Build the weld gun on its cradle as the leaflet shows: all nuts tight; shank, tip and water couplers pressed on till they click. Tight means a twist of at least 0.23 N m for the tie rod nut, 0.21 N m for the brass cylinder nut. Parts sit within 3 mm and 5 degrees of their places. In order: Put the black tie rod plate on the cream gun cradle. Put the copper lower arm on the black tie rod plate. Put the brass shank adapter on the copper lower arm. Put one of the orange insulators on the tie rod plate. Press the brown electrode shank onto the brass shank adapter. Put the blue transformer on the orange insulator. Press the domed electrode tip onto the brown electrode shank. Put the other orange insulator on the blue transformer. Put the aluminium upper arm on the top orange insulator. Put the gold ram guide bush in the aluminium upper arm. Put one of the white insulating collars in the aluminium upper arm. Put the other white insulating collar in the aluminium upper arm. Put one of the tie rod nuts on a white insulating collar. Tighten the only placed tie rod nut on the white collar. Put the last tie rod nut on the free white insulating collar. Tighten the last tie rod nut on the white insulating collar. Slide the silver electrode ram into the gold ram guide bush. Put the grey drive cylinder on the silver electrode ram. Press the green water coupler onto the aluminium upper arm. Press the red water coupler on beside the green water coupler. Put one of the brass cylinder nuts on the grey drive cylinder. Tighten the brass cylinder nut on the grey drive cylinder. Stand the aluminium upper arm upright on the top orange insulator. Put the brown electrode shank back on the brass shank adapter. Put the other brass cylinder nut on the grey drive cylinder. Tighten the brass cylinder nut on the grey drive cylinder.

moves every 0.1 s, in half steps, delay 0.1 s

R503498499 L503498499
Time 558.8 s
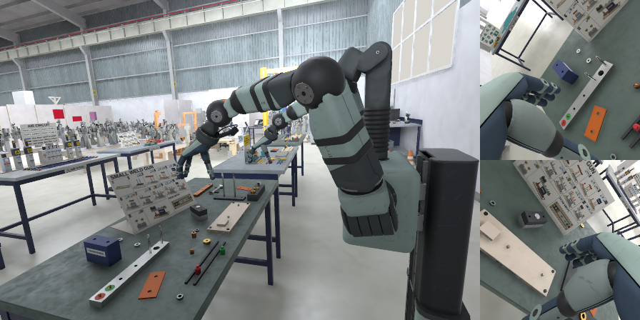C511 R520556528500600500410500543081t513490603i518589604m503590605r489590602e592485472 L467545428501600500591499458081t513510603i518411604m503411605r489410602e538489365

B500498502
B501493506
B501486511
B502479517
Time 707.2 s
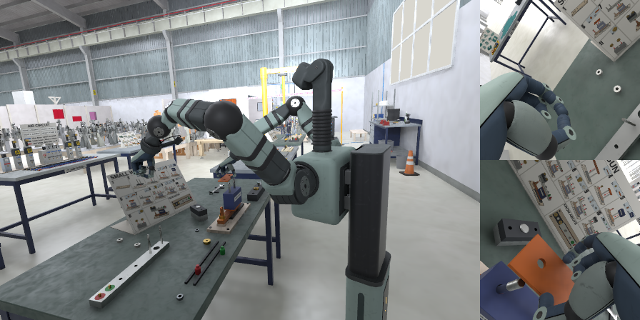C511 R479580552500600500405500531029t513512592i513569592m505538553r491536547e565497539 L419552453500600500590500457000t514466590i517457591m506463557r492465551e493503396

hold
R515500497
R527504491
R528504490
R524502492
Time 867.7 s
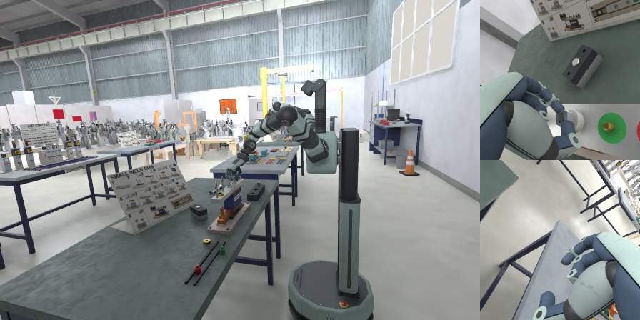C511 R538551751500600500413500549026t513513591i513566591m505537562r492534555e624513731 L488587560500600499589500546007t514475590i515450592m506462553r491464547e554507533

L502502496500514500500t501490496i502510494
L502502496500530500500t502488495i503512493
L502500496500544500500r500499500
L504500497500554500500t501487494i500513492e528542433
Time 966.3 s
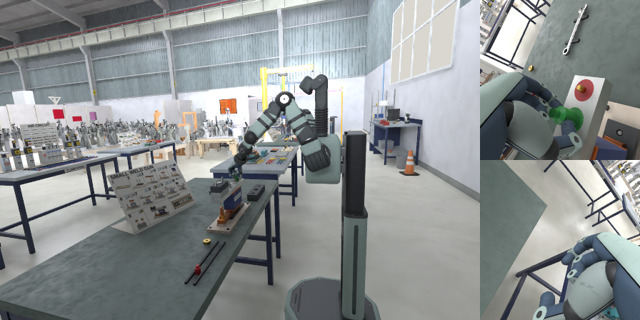C511 R525551703500600500413500549026t513513591i513566591m505537562r492534555e611513683 L491589570500600500567500426007t515475590i515449591m505463553r491464548e553491542

hold
hold
Lt499492497i502509496
Lt500485493i503515491m500500501
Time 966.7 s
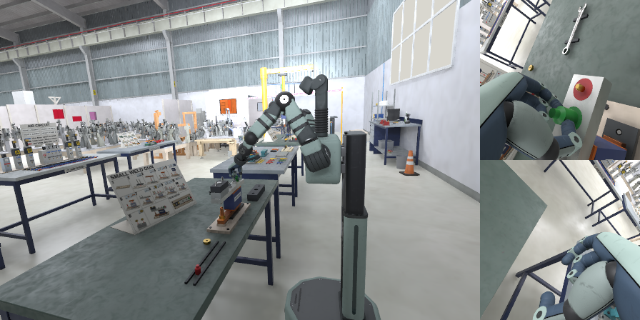C511 R525551703500600500413500549026t513513591i513566591m505537562r492534555e611513683 L491590570500600500567500426007t515475590i515449591m505463553r491464548e553491542

L501500498t502478488i505521486
L501502498i504521485m501500500
L502506496t503477487m500500499
L502510496
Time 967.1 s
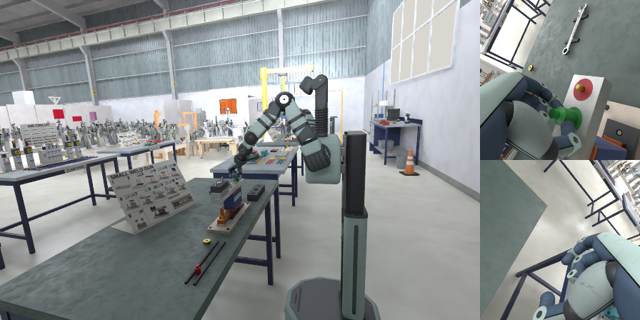C511 R526551703500600500413500549026t513513591i513566591m505537562r492534555e611513683 L491590570500600500567500426007t514475590i515449591m506463554r491464548e553491542

L502514496r500499499
L502518496
L501520498
L501520498
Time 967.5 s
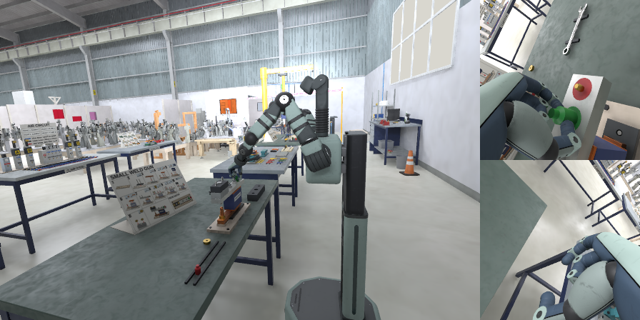C511 R526551703500600500413500549026t513513591i513566591m505537562r492534555e610513683 L491590570499600500567501426007t515475590i515449591m505463553r491463547e552491542

hold
hold
L502512496
L502504496
L502498496
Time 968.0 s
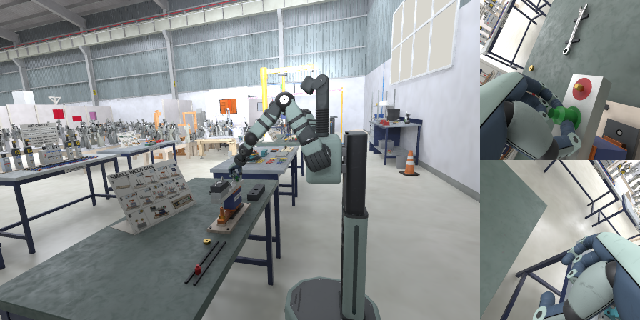C511 R526551703500600500413500549026t513513591i513566591m505537562r492534555e610513683 L491590570499600500567500426007t515475590i515449591m505463553r491463547e552492542

L502494496
L502494496502500501500
hold
hold
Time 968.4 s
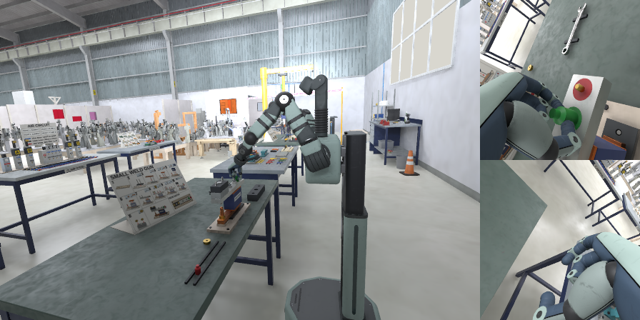C511 R525551703500600500413500549026t513513591i513566591m505537562r492534555e611513683 L491590570500600500567500425006t515475591i515449592m505463553r491463547e553491542

hold
Lt502482490i503517489
L501494498t501494497i501507497
Lt500501500i499500500
L502494496500502500500i500499500
Lt500501499
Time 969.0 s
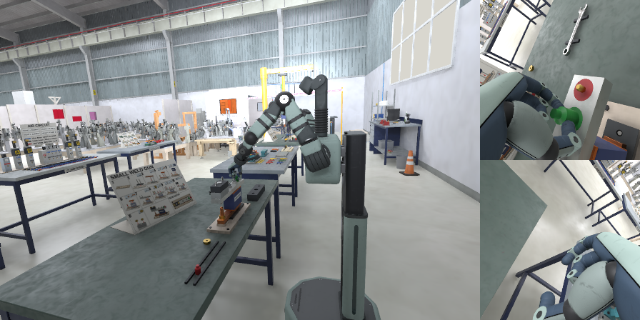C511 R525551703500600500413500549026t513513591i513566591m505537562r492534555e611513683 L491589570500600500567500426008t515475591i515448593m505463553r491463547e553491542

L502494496t500501499i501499499
L501476498t500503500i500498499
L502454496500498500500
L504448488500494500500t499504500i499495500m500501503r500501502
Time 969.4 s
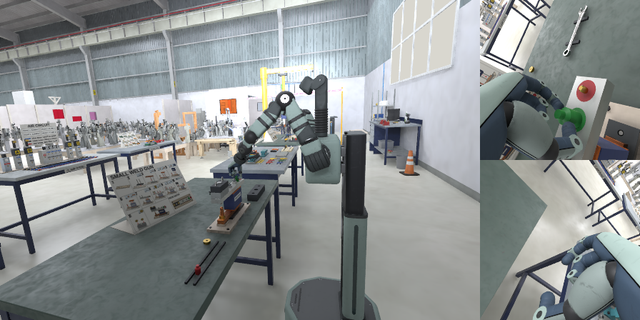C511 R525551703500600500413500549026t513513591i513566591m505537562r492534555e611513683 L491587570500600500566500425011t515477591i515446592m505463553r491463547e555490541

L500452478500492500500t499505500i499494500m500500505r500501504
L493460456500484500500t499503500m500500505r500501504
L487468435500476500500m500500505r500501505
L482474417501470498500m500500504r500501504
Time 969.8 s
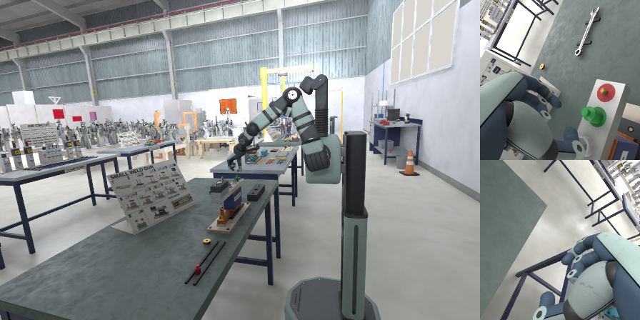C511 R526551703500600500413500549026t513513591i513566591m505537562r492534555e611513683 L490576565499600500572500430019t514483591i514440592m505463557r492464550e562487538

L481474402501464498500m500500503r500501504
L481472398502462501500m500500502
L481470398499462502500
L481472398500462500500e506496489
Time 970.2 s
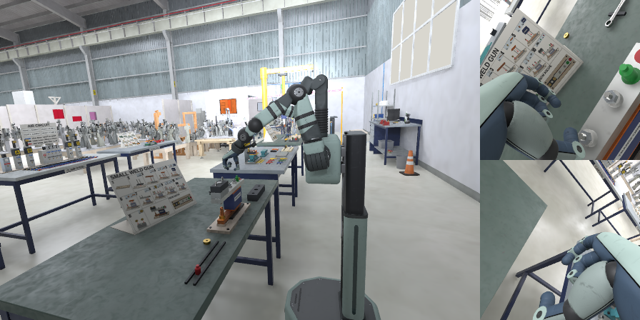C511 R525551703500600500413500549026t513513591i513566591m505537562r492534555e611513683 L485570546500600500587500451019t513483591i514440592m505463562r492466555e565484531

L481474398500460500500e497500496
L479482397500460500500e486506511
L477490396500460500500e467512524
L477498396500462500500e453518525
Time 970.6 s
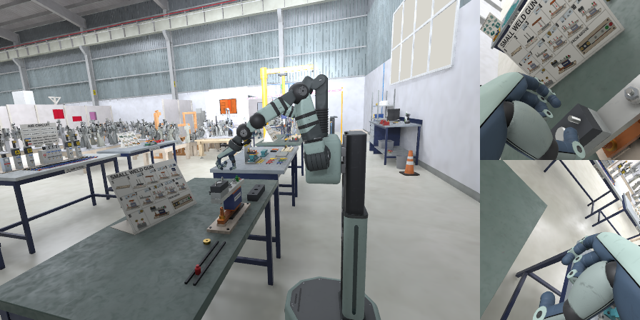C511 R526551703500600500413500549026t513513591i513566591m505537562r492534555e611513683 L481565523500600500598500479019t513483591i514440592m505463562r492466555e565484530

L479508397500462500500e453516505
L480528400500462500500
L482546405500464500500
L482558409500466500500
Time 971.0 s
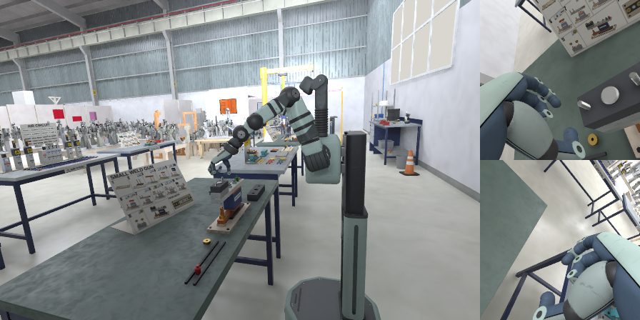C511 R525551703500600500413500549026t513513591i513566591m505537562r492534555e611513683 L475568502500600501600500508019t513483591i514440592m505463562r492466555e556487530

L481560414500468500500
L481560414499468502500
L483562415499466502500
L483562415500466500500
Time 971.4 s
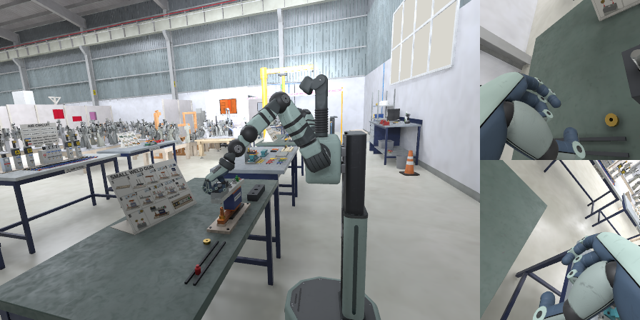C511 R525551703500600500413500549026t513513591i513566591m505537562r492534555e611513683 L471581482500600501595500532019t513483591i514440592m505463562r492466555e543493522

L483560415500468500500
L483560415500468500500
L481560414500468500500
L481560414497468501500
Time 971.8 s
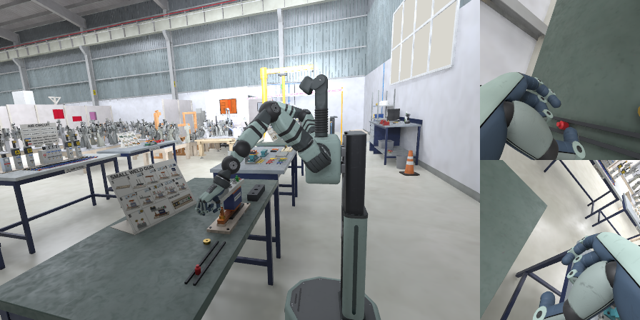C511 R525551703500600500413500549026t513513591i513566591m505537562r492534555e611513683 L467594464500600501584500555019t513483591i514440592m505463562r492466555e532503513

L482560417497468501500
L482560417500466500500
L484558417500468500500
L487550430499474502500
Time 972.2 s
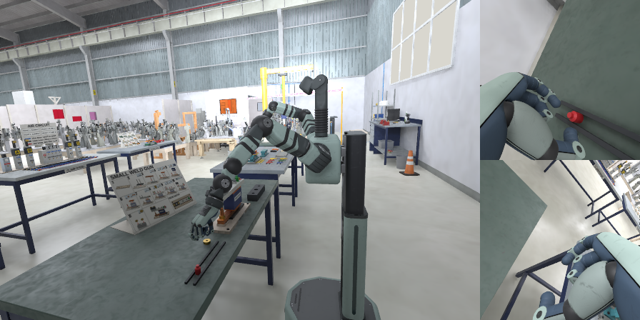C511 R525551703500600500413500549026t513513591i513566591m505537562r492534555e611513683 L462608445500600500567500574019t513483591i514440592m505463562r492466555e522517502

L490538445499478502500
L495520470
hold
L504496502
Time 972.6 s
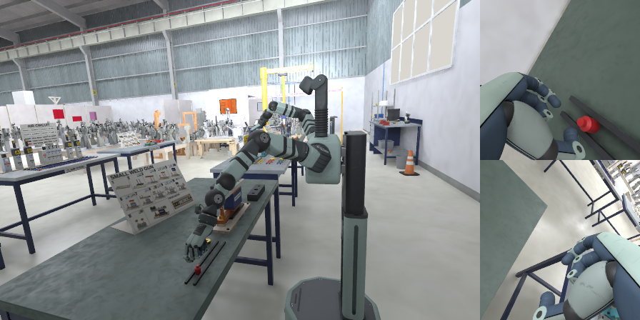C511 R525550702500600500413500549026t513513591i513566591m505537562r492534555e611513683 L460617433500600500555500584019t513483591i514440592m505463562r492466555e519529495

L504496502500500500500
hold
hold
hold
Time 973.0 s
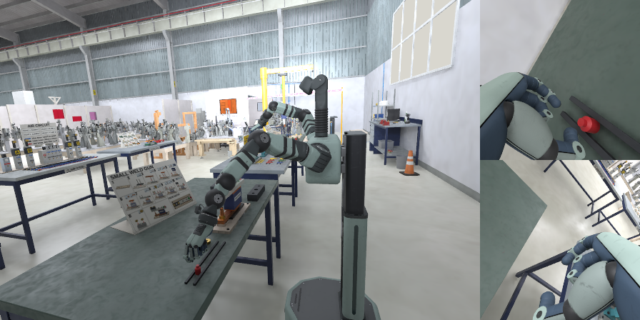C511 R525551703500600500413500549026t513513591i513566591m505537562r492534555e611513683 L460616433500600500555500584019t513483591i514440592m505463562r492466555e519529495

hold
L504498502
L504498505
hold
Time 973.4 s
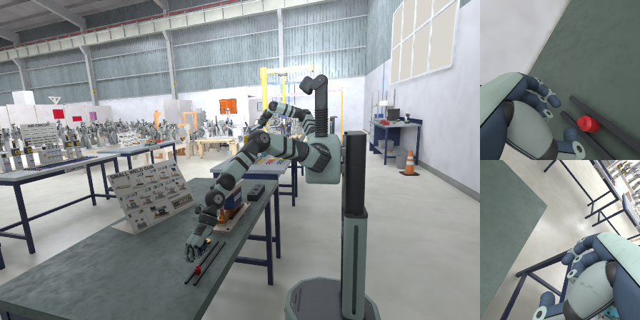C511 R525551702500600500413500549026t513513591i513566591m505537562r492534555e611513683 L460616433500600500555500584019t513483591i514440592m505463562r492466555e519529495

hold
hold
L500514500
L500532500
L500540500
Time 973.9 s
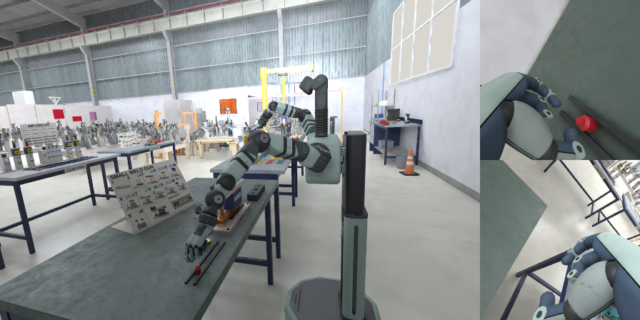C511 R525551703500600500413500549026t513513591i513566591m505537562r492534555e611513683 L460618433500600500555500584019t513483591i514440592m505463562r492466555e519530495

L500538500
L502532501
L504524500t501498500i500502500
L504512502t501494500i500505500
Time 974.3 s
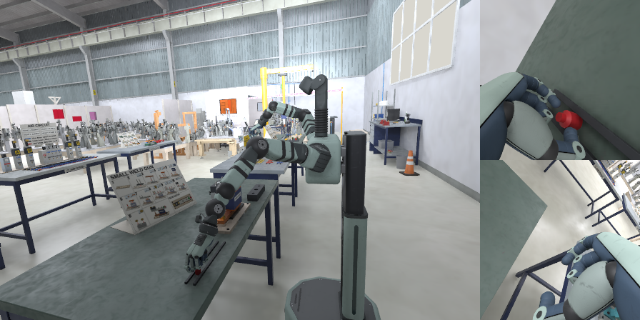C511 R525551702500600500413500549026t513513591i513566591m505537562r492534555e611513683 L460626433500600500555500584019t513483591i514440592m505463562r492466555e517536494

L502504501i500505500
Li500505500
Li501505500
Lt500499500i501505500
